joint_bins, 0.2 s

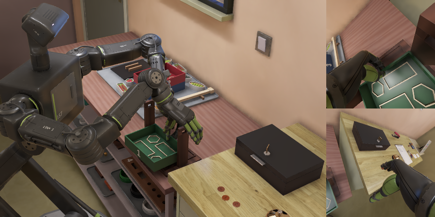R joints 94 18 -71 88 -122 96 -117, 559 -29 274, 0 0 -100, 100 0 0, 96, tips 15 -12 123, 21 106 124, 4 106 125, -13 107 122, -28 104 102. L joints 95 47 -106 113 72 -85 120, 443 207 66, -20 -26 -95, -58 -74 33, 1, tips 15 -39 125, 24 -55 125, 6 -55 125, -10 -43 56, -22 -42 51. Torso joints 361. Base. Camera 874 -1146 1108, -27 80 -54, 95 33 0

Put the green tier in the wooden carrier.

128 128 128 128 128 128 128 255 128 128 128 128 128 128 128 128 128 128 128 128 128 128 128 129 134 126 118 128 134 113 0 128 128 128 128 128 128 128 128 128 128 128 128 128 128 128 128 128 128 128
